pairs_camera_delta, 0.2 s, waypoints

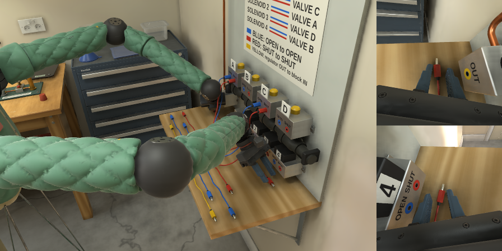R 274 171 1050, 54 84 4, -73 50 -47, 31. L 124 -88 1473, 14 29 95, 99 -9 -11, 28. Base. Camera 757, -7 -84 -54

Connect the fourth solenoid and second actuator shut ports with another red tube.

R: position x=+1 y=+10 z=+6 rotation rx=-0.7 ry=-0.9 rz=-0.3 | L: position x=+1 y=+10 z=+6 rotation rx=-0.1 ry=+0.2 rz=+0.7 | base forward=+0 left=+0 turn_left=+0.0
